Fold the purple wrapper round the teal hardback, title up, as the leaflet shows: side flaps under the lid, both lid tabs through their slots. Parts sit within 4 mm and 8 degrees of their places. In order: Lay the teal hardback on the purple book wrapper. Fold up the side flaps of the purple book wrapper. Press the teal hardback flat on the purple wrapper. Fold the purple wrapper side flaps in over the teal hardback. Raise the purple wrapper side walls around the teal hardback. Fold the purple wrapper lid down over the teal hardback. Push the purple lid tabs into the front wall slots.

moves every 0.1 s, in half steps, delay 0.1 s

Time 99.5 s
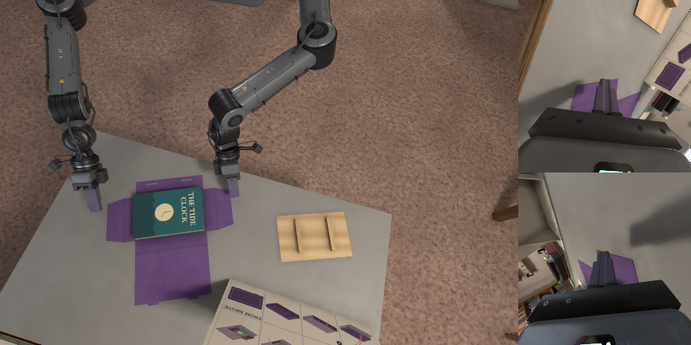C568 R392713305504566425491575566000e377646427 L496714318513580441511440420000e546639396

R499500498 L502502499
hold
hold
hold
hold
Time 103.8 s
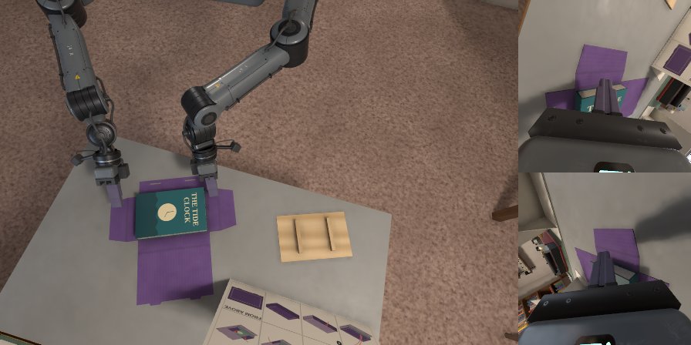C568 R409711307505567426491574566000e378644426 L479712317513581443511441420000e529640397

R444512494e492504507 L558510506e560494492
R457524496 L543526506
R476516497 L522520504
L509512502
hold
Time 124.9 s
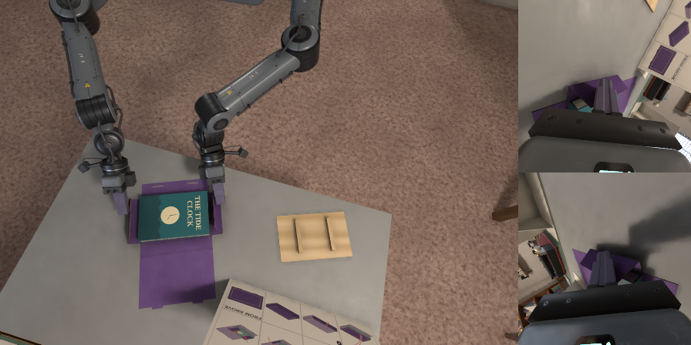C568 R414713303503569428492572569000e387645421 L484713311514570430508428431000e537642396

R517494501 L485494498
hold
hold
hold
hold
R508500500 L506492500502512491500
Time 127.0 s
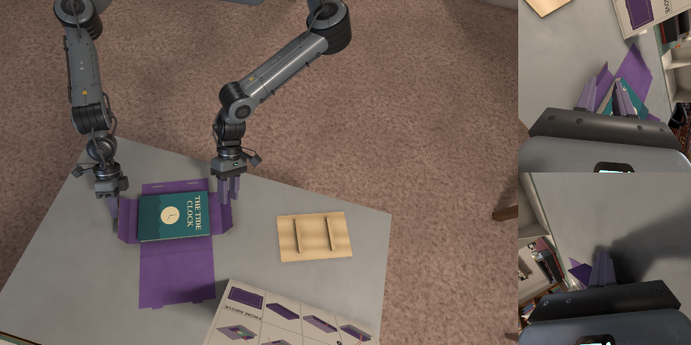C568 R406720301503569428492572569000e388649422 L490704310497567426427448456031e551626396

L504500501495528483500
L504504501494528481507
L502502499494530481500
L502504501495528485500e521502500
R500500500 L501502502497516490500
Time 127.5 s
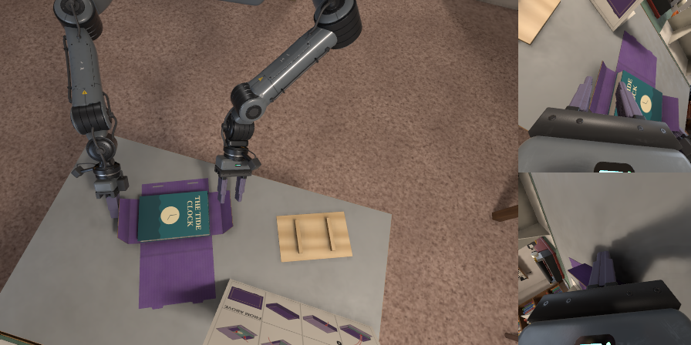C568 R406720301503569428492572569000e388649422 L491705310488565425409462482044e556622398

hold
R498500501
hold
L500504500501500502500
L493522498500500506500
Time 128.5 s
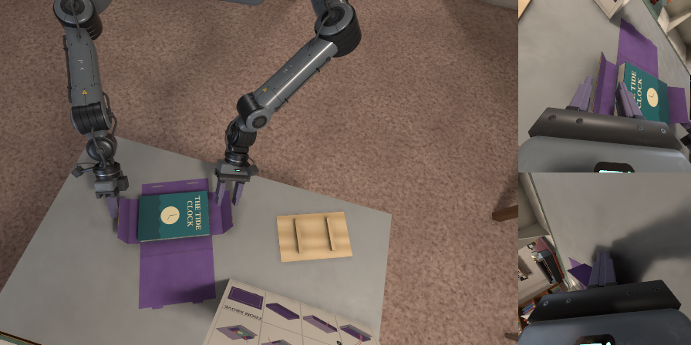C568 R406720302503569428492572569000e388649422 L488714310480563425410459489044e557630397

L494510500
hold
hold
L500500500501500502460
L500500500501500502460
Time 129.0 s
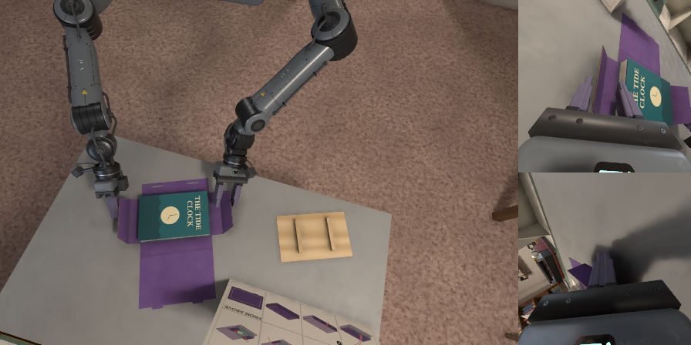C568 R406720301503569428492572569000e388649422 L487716310480563425410458489044e556631396

L500500500500500500460
hold
L500500500500500500464
hold
hold
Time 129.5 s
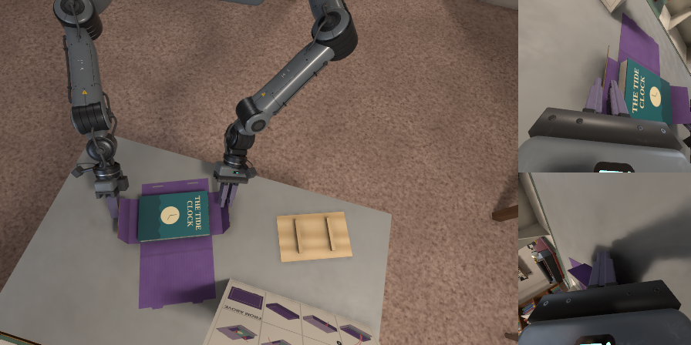C568 R406720301503569428492572569000e388649422 L487716310480563425410458489007e556631396

hold
L500498500499500498500
L498494501501500489500
L494488500501500481500
L489486499503500474500
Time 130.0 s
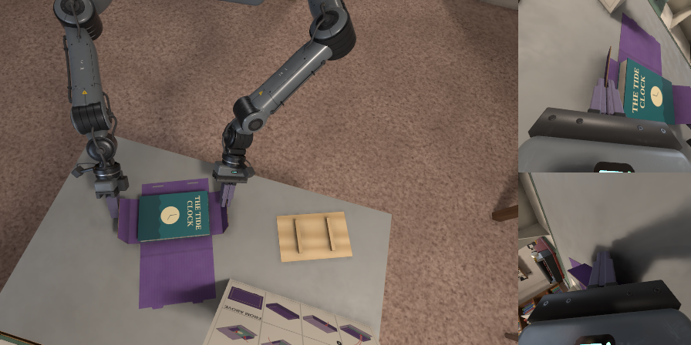C568 R406720302503569428492572569000e388649422 L486715310484565426407465489005e552630396

L487484498503500470500
L485482498503500470500
L482482497503500470500
L480482498503500468500
L479484498502500470500
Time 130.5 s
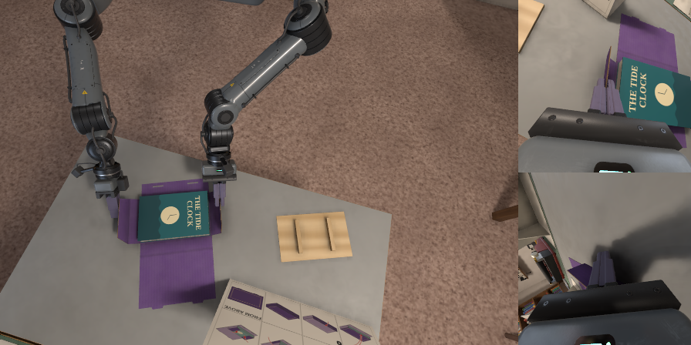C568 R406720302503569428492572569000e388649422 L483711309502569428401491488005e538628396

L478486496502500472500
L478488496501500475500
L477490499501500477500e435524520
L479492498502500480500e445534519
L489496497501500489500
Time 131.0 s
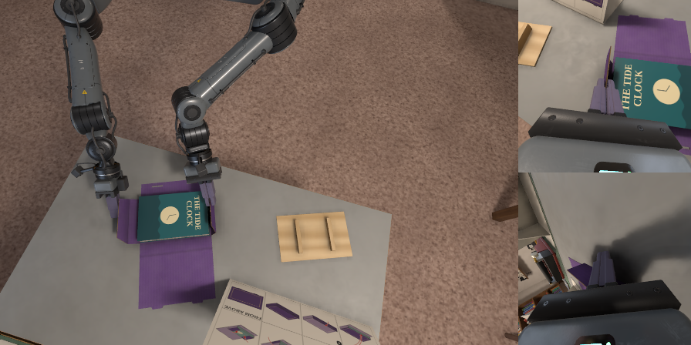C568 R406720302503569428492572569000e388648422 L477708309520569430402516488005e518631400

hold
L500498500
hold
hold
L500498500499500498529
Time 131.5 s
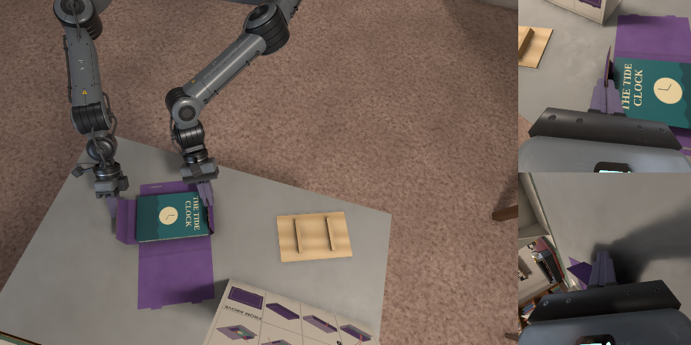C568 R406720302503569428492572569000e388649422 L476708309522568430403519488005e514634402

hold
hold
hold
hold
hold
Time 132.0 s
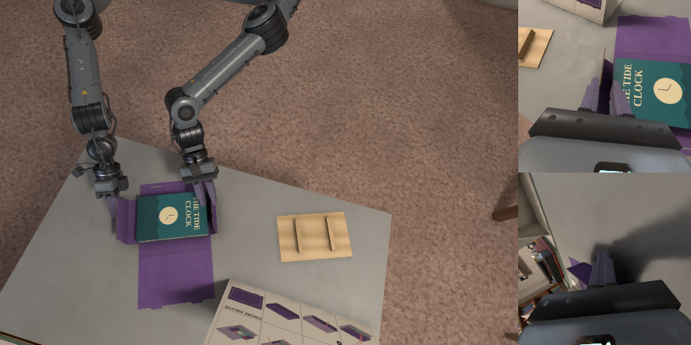C568 R406720301503569428492572569000e388649422 L476708309522568430403519488031e513634402

L502500499499500502500
L519496501498500515500
L534488502498498528500
L540482502497492532500
L532482503497488532500
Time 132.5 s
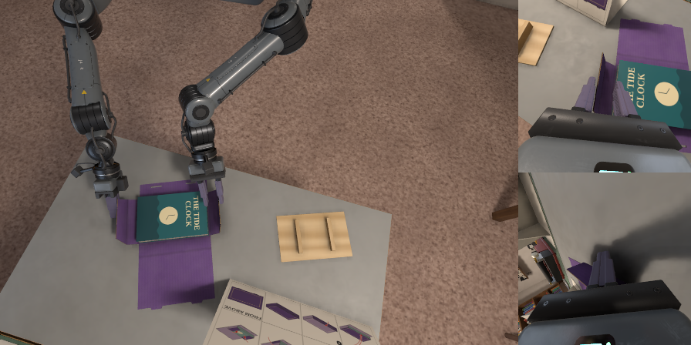C568 R406720301503569428492572569000e388649422 L481706309514569429401505486034e525630398

L522484504497486532500
L520484502497484532500
L521488502497482530500
L521494502498480528495
L520502504500478527500
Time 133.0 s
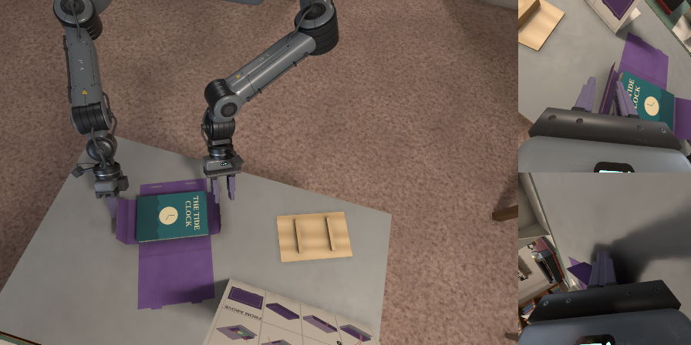C568 R406720301503569428492572569000e388649422 L488702310504569428407476471034e544627396

L520506504499476525492
L520510504499476523500e521510500
L520510504499476525491
L516510504499476525500
L512512505499474523497
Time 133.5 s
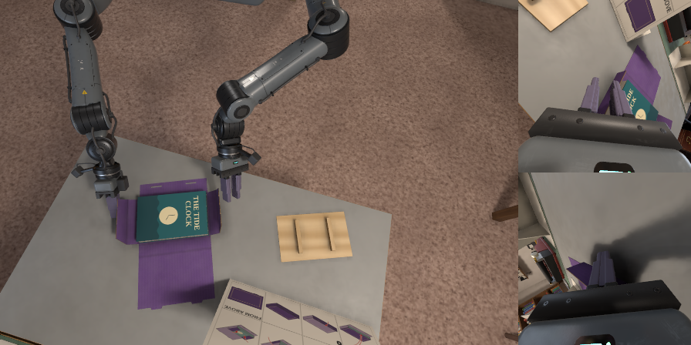C568 R406720302503569428492572569000e388649422 L493704311504569428425454452023e552630396

L504514507499474523500
L502514506499474523497
L502518506498474521500
L501520504496474522497
L499524504497474524500
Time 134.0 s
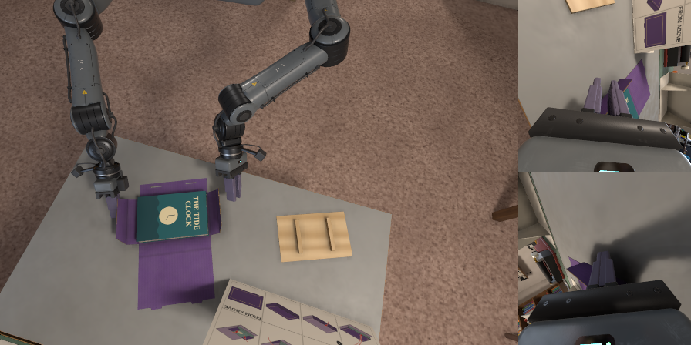C568 R406720301503569428492572569000e388649422 L494708313507569428452439438014e554636396

R500500500499500498510 L497522505499474523500
R499500502499498498507 L497522505498474521500
R497498503499496498509 L495524504496474522500
R497496505497496497500 L492524502495476525500
R497496505496496495512 L490522501495478525497e494520502
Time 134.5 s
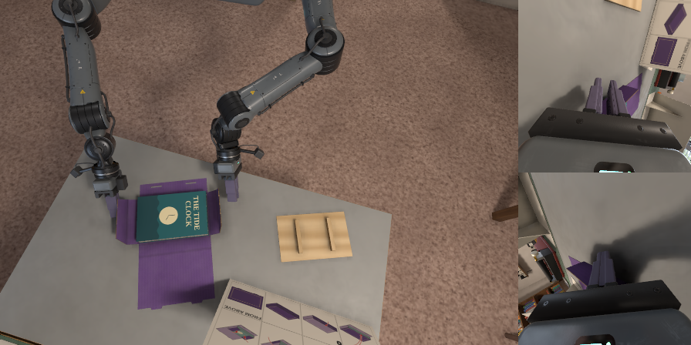C568 R406719302505569428492573568000e386649422 L493715314510568427483429431014e552644396

R497498505497496497500 L487522500495476526497
R497498503497496497500 L485520498497478524497
L489514499498488513500
L498504501499496504497
L502500499500500500497
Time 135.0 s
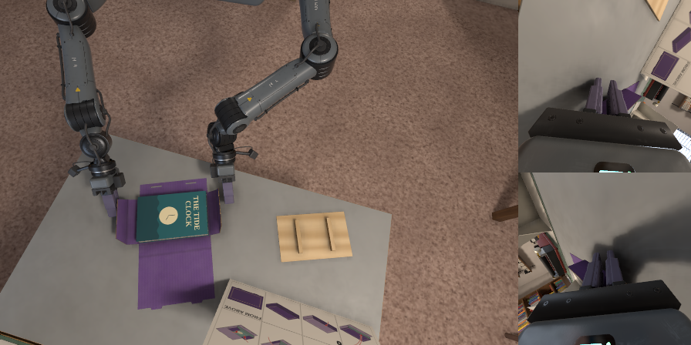C568 R405719303509567426492574566012e383649424 L490719314510567427509426433014e550650397

L502500499500500500497
L498500501500500500497
hold
L500500500
hold
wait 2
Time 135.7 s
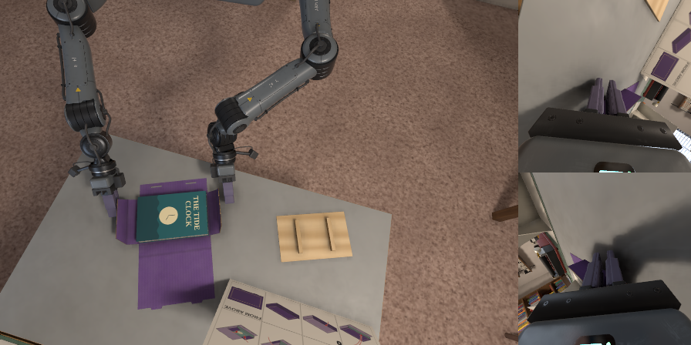C568 R405719303510567426492574566012e383649424 L491719314510567427509426433011e550650397

R516502504 L481502499
R531502505 L466502498
R526502505 L466498500
R518502503 L477494499
R511500501 L482490497
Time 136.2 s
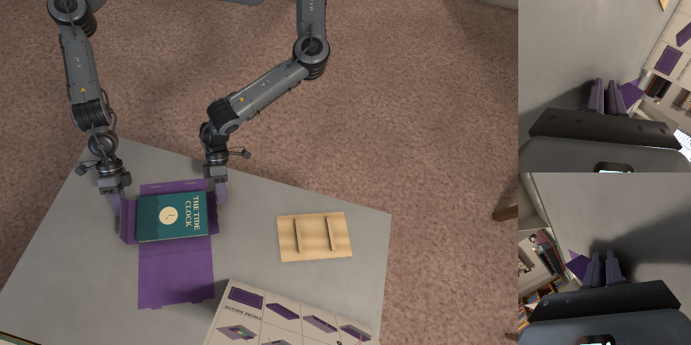C568 R410719304509567426492574566012e383649424 L485719314510567427509426433011e545651397

L481484499
R506502500 L479486498
L479488498
R506502500 L477492499
R508502500 L477496499
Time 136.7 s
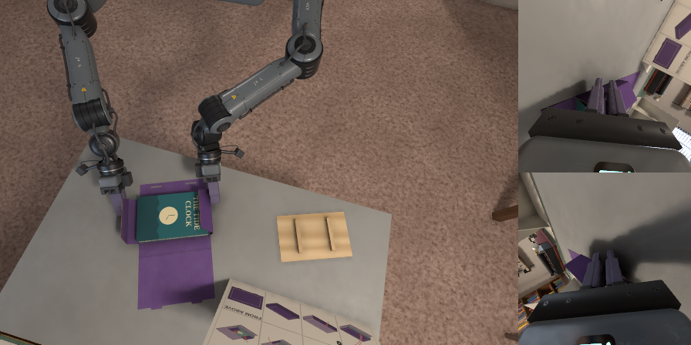C568 R410719304509567426492574566012e383649424 L479716313510567427509426433011e540650397

L479498498
L485500498
L485500498
L483502499
hold
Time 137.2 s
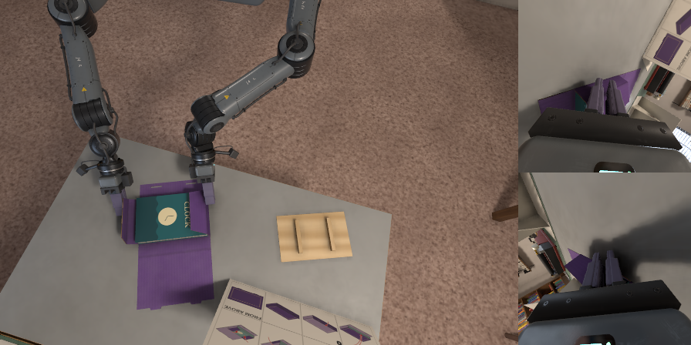C568 R410719304509567426492574566012e383649424 L476715312511567427509426433011e534650397

R509504502
hold
hold
hold
R513498502 L492502502
R520492502500500500500 L496502501499504502500
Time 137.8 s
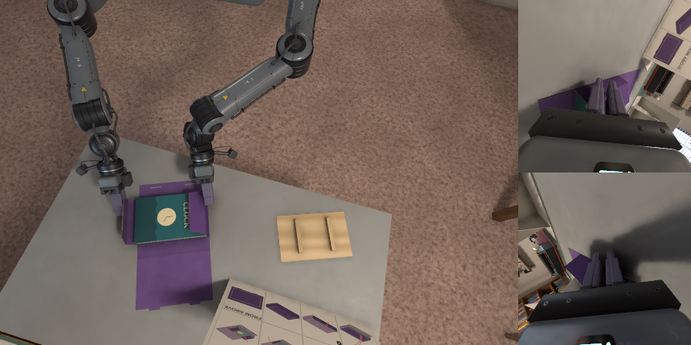C568 R410719304509567426492575566012e383649424 L476715311511567427509426434011e533650397

R524488503 L500502500
R526490503 L500502500501504502500
R528494504 L500502500
R528496504
R515494502 L502496501
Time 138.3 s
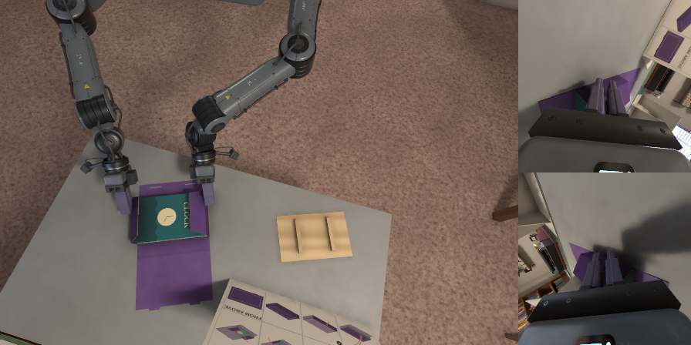C568 R415716304509567426492575566012e384648424 L476715311509567426508426434011e535650397

R504488501 L504490501
R503478497 L501482498
R504474493 L498478494
R510480491 L493480492
R517490493 L486488488
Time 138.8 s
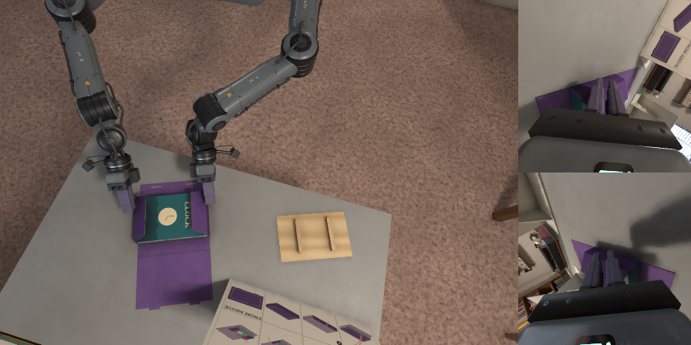C568 R417712304509567426492575566012e384646423 L476712311509567426508426433011e536648397

R523496493 L479496485
R529500491 L475500487
R533504490 L473502487
R527508494 L476504490
R516506506e503496497 L486504502e484496503
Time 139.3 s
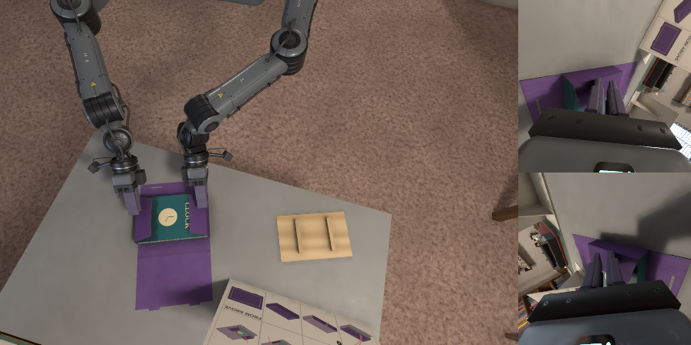C568 R424710302509567426492575566012e389646421 L470711307509567426508426433011e528648398

R503502518 L494502514
R496502522 L496500522
R495504525 L499502523
R499502523 L501502523
R498500520 L500502521
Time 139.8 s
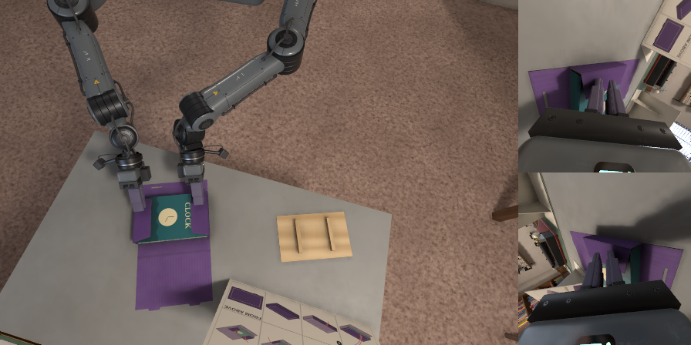C568 R425711306509566426492575566012e386645422 L468711311509567426508426434011e527648398

R498500513
L499500504
R502502499502500499500
R502502499
hold
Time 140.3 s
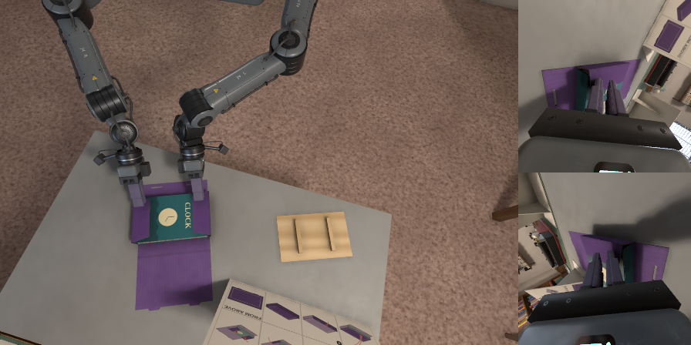C568 R425711309509567426492574566012e383645424 L468711314509567426508426434011e529648398

hold
R494492495500502500500 L509492495
R487484491 L520484492500502500500
R473484485 L538486488
R457490484 L550492491
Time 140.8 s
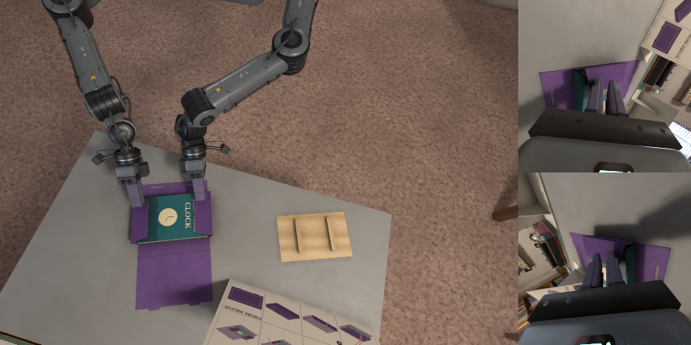C568 R424709308508567426493574567012e383644423 L470709313508567426507426434011e531647397

R448504486 L557506493
R445520489500502500500 L556520498
R458536494 L540534501
R478542496 L521542502e515512502
R494540500 L506540500e501512502
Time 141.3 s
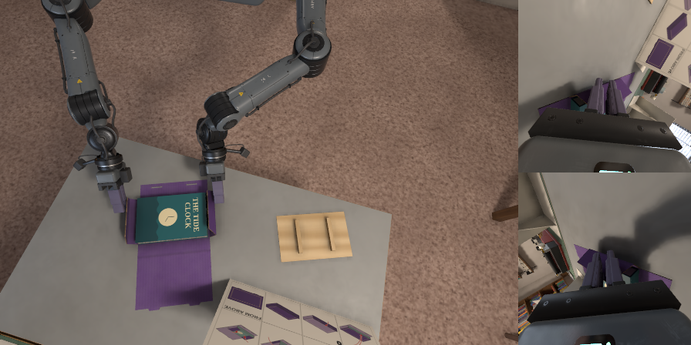C568 R411714304508567426493574567012e383647424 L484714312508567426507426433011e545649396

R504528501 L496530499e492512502
R517518501 L483516499e480508502
R527506500 L472506498
R532502503 L468500497
R530500503 L470500498
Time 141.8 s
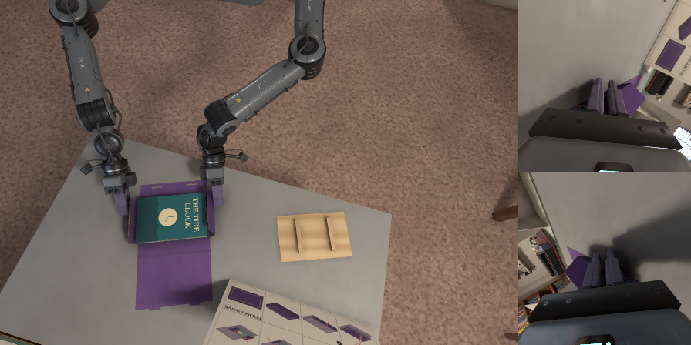C568 R413719304508567426493574567012e384650424 L481719311508567426507426434011e541651397

R528502504 L475500499
R526500503 L477500499
R524502503e507494496 L479502498
R530502502 L473502502
L474502504
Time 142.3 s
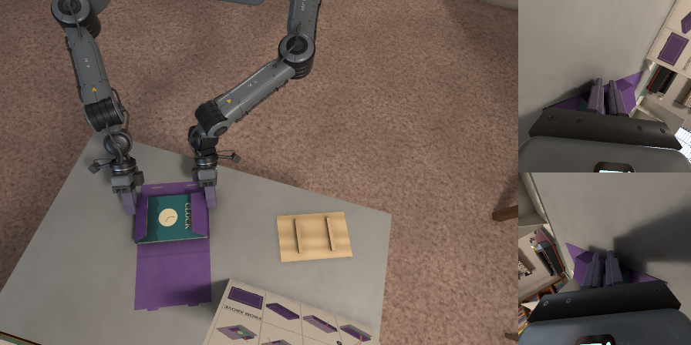C568 R417719305506567426494574567012e386649423 L477719310510567426507426434011e535651397

R532502503
hold
hold
R532496503503496497500 L475496506504502505500
R533488505510496497500 L475488506508504506500
R534478515513498496500 L479478513512506507500
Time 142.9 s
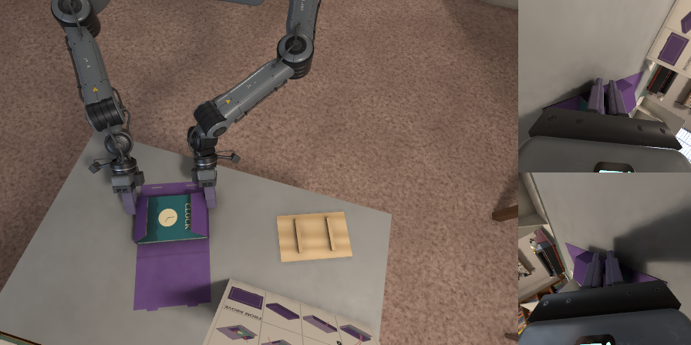C568 R417719305505568426493574567012e386649422 L477719310510568427506426433011e534651397

R539470526515500495500 L481470520514506506500
R543468539515504495500 L486468529516508506500
R548470550517504495500 L491468540517510507500
R553472564517506493500 L497470551516512506500
R554478576515508493500 L498472557516514506500
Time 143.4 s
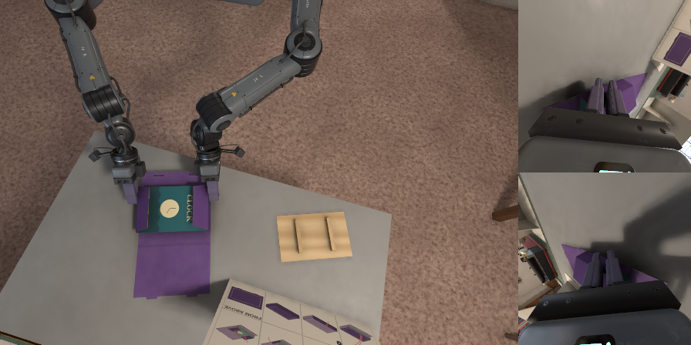C568 R420713314501578437496563578012e386642422 L480714316506578437503437422011e539647396

R555480586515510493500e487482506 L499476565514514506500e546488499
R559478591515512493500e489480505 L501480573514514506500e544482499
R560480595515512493500e496484501 L502480575514514506500e546474501
R560480595515512493500e498486499 L500480575516516506500e542462500
R559480593516512491500e505490496 L500480575518516503500e534454502
